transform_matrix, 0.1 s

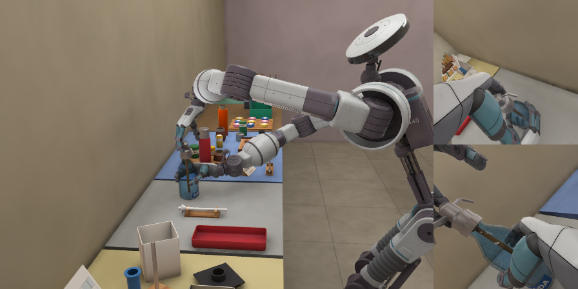R 865 244 101, 19 96 -20, 98 -20 -1, 73, tips 16 13 152, 29 106 153, 7 106 155. L 865 196 270, -1 -11 -99, -8 -99 11, 110, tips 21 7 153, 30 -123 154, 6 -124 154. Base. Camera -213 1682 848, 50 -81 -31, -85 -52 -3
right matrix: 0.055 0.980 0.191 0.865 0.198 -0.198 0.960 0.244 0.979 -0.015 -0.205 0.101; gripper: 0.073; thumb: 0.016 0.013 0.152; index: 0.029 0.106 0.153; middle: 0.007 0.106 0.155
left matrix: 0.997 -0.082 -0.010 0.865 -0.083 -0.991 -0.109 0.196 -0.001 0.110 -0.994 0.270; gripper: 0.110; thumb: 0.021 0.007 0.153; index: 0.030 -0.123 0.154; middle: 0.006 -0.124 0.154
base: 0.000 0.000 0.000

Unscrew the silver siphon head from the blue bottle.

right matrix: 0.051 0.980 0.191 0.865 0.223 -0.198 0.954 0.247 0.973 -0.006 -0.229 0.104; gripper: 0.058; thumb: 0.021 0.048 0.147; index: 0.029 0.080 0.152; middle: 0.007 0.095 0.152
left matrix: 0.997 -0.081 -0.009 0.864 -0.082 -0.991 -0.106 0.191 -0.001 0.107 -0.994 0.268; gripper: 0.107; middle: 0.006 -0.117 0.155
